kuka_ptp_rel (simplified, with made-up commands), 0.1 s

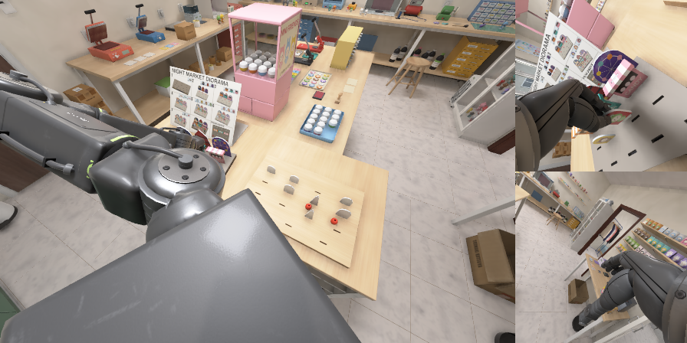R joints 12 103 15 123 78 -57 44, 479 -349 1313, 38 0 -92, 92 0 38, 81, tips 13 -10 103, 18 89 104, 3 90 105, -11 90 102, -24 88 86. L joints 69 129 -120 121 8 -37 82, 148 610 935, -17 26 -95, -77 -64 -3, 0, tips 13 -29 104, 21 -41 105, 5 -43 105, -8 -34 50, -18 -34 45. Torso joints 812. Base. Head 57 54. Camera 90 62 1474, 32 50 -80, 84 -55 0

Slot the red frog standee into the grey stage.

R: PTP_REL {A1 0.05, A2 -0.05, A3 -0.03, A4 0.04, A5 -0.04, A6 -0.04, A7 0.01}
L: PTP_REL {A1 0.94, A2 -0.29, A3 -1.03, A4 -0.43, A5 -0.68, A6 -0.29, A7 0.82}
L: GRIP(0.0)
